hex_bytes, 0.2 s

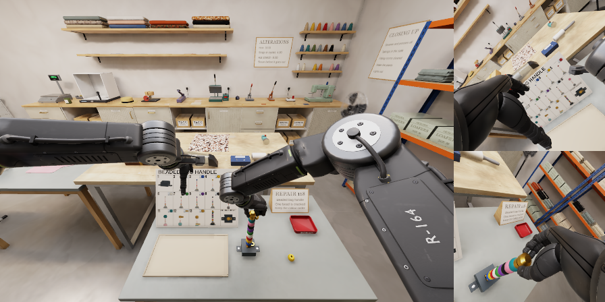R 97 482 365, 0 100 0, 91 0 41, 21, tips 12 21 105, 20 55 105, 5 55 105, -8 34 55, -18 33 50. L -122 312 354, 0 100 0, 2 0 -100, 81, tips 13 10 103, 18 -89 104, 3 -90 105, -11 -90 102, -24 -88 86. Base. Camera 736, 0 51 86, 100 0 0

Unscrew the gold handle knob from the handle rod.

800800800800800800ED280D8297F68038358058007E8803800800800800800800800800800800800800000800800800800800800800800800800800800800800800800800800
